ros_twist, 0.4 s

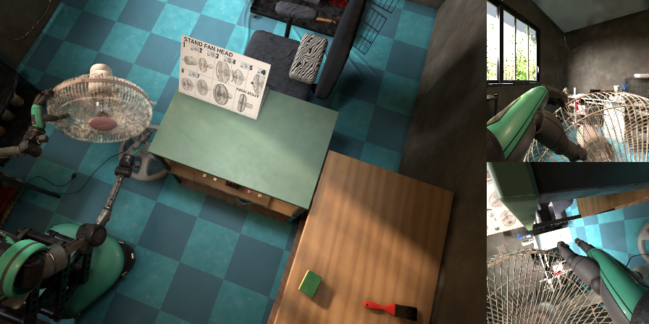R 784 -211 733, 79 45 41, 59 -41 -70, 46, tips 68 88 86, 34 143 97, 6 155 100, -23 146 96, -49 122 84. L 715 1 1023, 84 -22 -50, -52 -58 -63, 94, tips 16 10 123, 21 -106 124, 5 -91 127, -13 -107 122, -28 -104 102. Base. Camera 375 -933 2259, 27 9 -96, 32 -95 0

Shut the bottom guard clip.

right_twist: {linear: {x: -0.062, y: -0.035, z: -0.002}, angular: {x: 0.03, y: -0.01, z: 0.00}}
right_gripper: {position: 0.047}
right_thumb: {thumb_x: 0.000, thumb_y: 0.000, thumb_z: 0.000}
right_index: {index_x: 0.000, index_y: 0.000, index_z: 0.000}
right_middle: {middle_x: 0.000, middle_y: 0.000, middle_z: 0.000}
right_ring: {ring_x: 0.000, ring_y: 0.000, ring_z: 0.000}
right_little: {little_x: 0.000, little_y: 0.000, little_z: 0.000}
left_twist: {linear: {x: -0.070, y: -0.019, z: 0.013}, angular: {x: 0.00, y: 0.00, z: 0.00}}
left_gripper: {position: 0.096}
left_thumb: {thumb_x: 0.001, thumb_y: 0.014, thumb_z: 0.000}
left_index: {index_x: 0.000, index_y: 0.000, index_z: 0.000}
left_middle: {middle_x: -0.003, middle_y: -0.040, middle_z: -0.004}
left_ring: {ring_x: 0.000, ring_y: 0.000, ring_z: 0.000}
left_little: {little_x: 0.000, little_y: 0.000, little_z: 0.000}
cmd_vel: {linear: {x: 0.000, y: 0.000}, angular: {z: 0.000}}
